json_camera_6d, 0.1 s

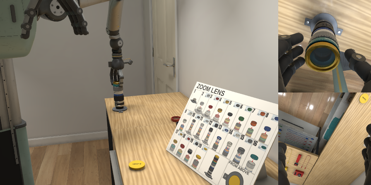R -214 -158 735, 4 97 24, 77 -19 61, 126, tips 0 -75 145, 23 74 147, 0 74 147, -23 74 147. L -120 -54 1689, 3 97 24, 39 21 -90, 69, tips 0 43 145, 23 -42 146, 0 -43 146, -23 -42 146. Base. Camera 1363, -5 -97 -24
{"right": {"position": [-0.214, -0.158, 0.735], "rotation": [-0.638, -0.159, 0.753, 0.769, -0.187, 0.611], "gripper": 0.126, "thumb": [0.000, -0.075, 0.145], "index": [0.023, 0.074, 0.147], "middle": [0.000, 0.074, 0.147], "ring": [-0.023, 0.074, 0.147]}, "left": {"position": [-0.120, -0.054, 1.689], "rotation": [0.920, -0.123, 0.371, 0.390, 0.209, -0.897], "gripper": 0.069, "thumb": [0.000, 0.043, 0.145], "index": [0.023, -0.042, 0.146], "middle": [0.000, -0.043, 0.146], "ring": [-0.023, -0.042, 0.146]}, "base": [0.000, 0.000, 0.000]}

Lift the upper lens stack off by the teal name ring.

{"right": {"position": [-0.214, -0.158, 0.736], "rotation": [-0.638, -0.160, 0.753, 0.769, -0.187, 0.612], "gripper": 0.126, "thumb": [0.000, -0.075, 0.145], "index": [0.023, 0.074, 0.147], "middle": [0.000, 0.074, 0.147], "ring": [-0.023, 0.074, 0.147]}, "left": {"position": [-0.120, -0.056, 1.689], "rotation": [0.920, -0.122, 0.372, 0.390, 0.207, -0.897], "gripper": 0.066, "thumb": [0.000, 0.043, 0.145], "index": [0.023, -0.042, 0.147], "middle": [0.000, -0.042, 0.146], "ring": [-0.023, -0.042, 0.147]}, "base": [0.000, 0.000, 0.000]}
